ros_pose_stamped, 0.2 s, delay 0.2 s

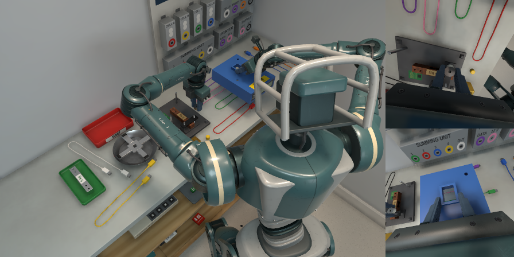R 585 -73 180, 62 34 -71, 49 -87 1, 41. L 491 150 102, 0 0 -100, -87 -50 0, 23. Base. Camera -384 357 1003, 64 -14 -76, -23 -97 -2
right_pose: {position: {x: 0.5851, y: -0.0732, z: 0.1803}, orientation: {x: -0.895, y: -0.236, z: -0.368, w: 0.092}}
right_gripper: {position: 0.0406}
left_pose: {position: {x: 0.4909, y: 0.1499, z: 0.1023}, orientation: {x: 0.866, y: -0.501, z: 0.001, w: 0.001}}
left_gripper: {position: 0.0230}
base: {forward: 0.0000, left: 0.0000, turn_left: 0.000}

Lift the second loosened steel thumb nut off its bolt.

right_pose: {position: {x: 0.5851, y: -0.0734, z: 0.1808}, orientation: {x: -0.894, y: -0.236, z: -0.368, w: 0.092}}
right_gripper: {position: 0.0308}
left_pose: {position: {x: 0.5024, y: 0.1379, z: 0.0427}, orientation: {x: 0.864, y: -0.504, z: 0.002, w: -0.001}}
left_gripper: {position: 0.0005}
base: {forward: 0.0001, left: 0.0002, turn_left: 0.001}
